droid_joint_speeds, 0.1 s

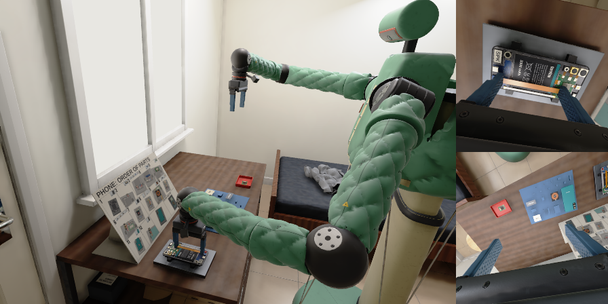R joints 93 22 -82 106 -85 98 -96, 681 81 504, 0 0 -100, 0 100 0, 110. L joints 22 62 -41 99 61 -79 -56, 657 528 46, 0 0 -100, 99 14 0, 94. Torso joints 826. Camera 262 1160 720, 36 -86 -36, -91 -41 6

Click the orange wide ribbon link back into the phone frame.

[0.00, 0.00, 0.00, 0.00, 0.00, 0.00, 0.00, 0.00, -0.01, 0.01, 0.00, 0.02, -0.02, 0.03, 0.01, 0.05, 0.000]
